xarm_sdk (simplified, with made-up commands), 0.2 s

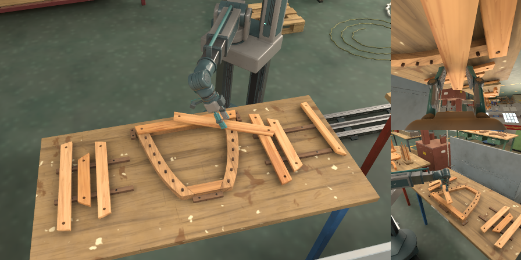R 557 291 107, -19 45 -88, -92 -39 0, 45. Base. Camera 1467 807 1156, -55 -41 -73, -59 81 0
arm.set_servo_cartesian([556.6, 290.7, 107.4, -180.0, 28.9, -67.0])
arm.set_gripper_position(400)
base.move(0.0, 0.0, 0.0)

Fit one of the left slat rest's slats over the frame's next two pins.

arm.set_servo_cartesian([588.1, 235.0, 106.4, -179.8, 28.4, -54.9])
arm.set_gripper_position(317)
